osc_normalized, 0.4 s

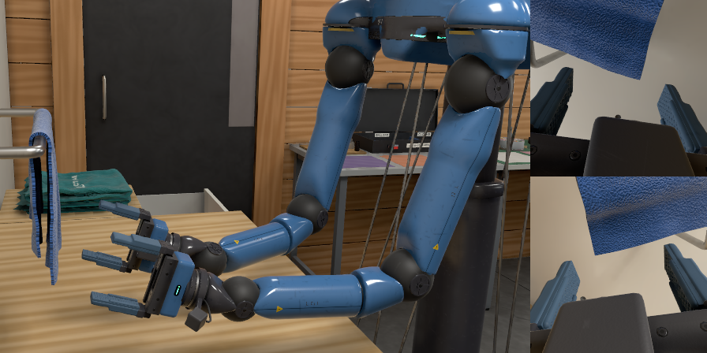R 698 -56 1012, 94 -13 33, -33 4 94, 90. L 712 156 1019, 94 -7 33, 33 -3 -94, 90. Base. Camera 857 1046 1384, -40 -89 -23, -91 40 4

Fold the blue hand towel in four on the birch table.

[0.158, -0.005, -0.004, -0.029, -0.182, 0.011, -0.91, 0.140, -0.032, 0.005, -0.015, -0.177, 0.016, -0.91, 0.000, 0.000, 0.000]
